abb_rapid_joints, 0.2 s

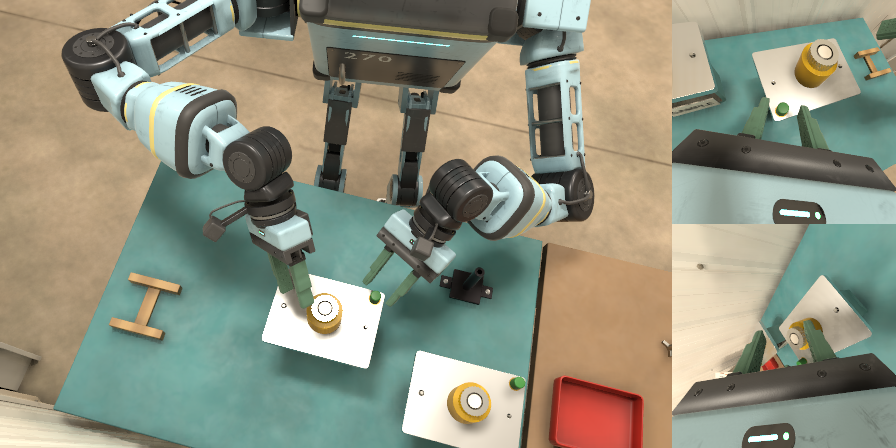R joints 125 42 -85 107 -111 65 118, 608 -128 251, 65 30 -70, -48 -56 -68, 54. L joints 83 16 -46 109 -137 89 26, 567 7 178, 55 -44 -71, -62 -79 1, 40. Torso joints 419. Base. Camera 831 -74 1036, -39 -1 -92, -10 99 4
T_ROB_R: MoveAbsJ [124.8,42.3,-85.3,107.0,-111.1,64.6,117.9], vmax, fine, tool0;
T_ROB_R: g_MoveTo 53.8;
T_ROB_L: MoveAbsJ [83.2,16.3,-45.9,108.7,-137.2,88.6,25.7], vmax, fine, tool0;
T_ROB_L: g_MoveTo 40.4;
Set_torso [418.6];
Set_base [0.0,0.0,0.0];

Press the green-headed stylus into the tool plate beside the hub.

T_ROB_L: MoveAbsJ [83.9,18.5,-44.7,112.8,-135.6,92.0,26.9], vmax, fine, tool0;
Set_base [-0.2,0.0,0.0];
